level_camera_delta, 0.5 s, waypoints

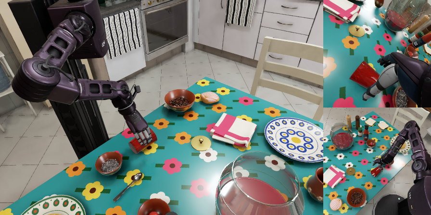R -126 605 611, -9 96 28, 65 27 -71, 81, tips 13 -10 103, 18 89 104, 3 90 105, -11 90 102, -24 88 86. Camera 693, -5 62 78, 100 8 0

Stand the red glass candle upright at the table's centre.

R500560510483493520500t500500500i500500500m500500500r500500500
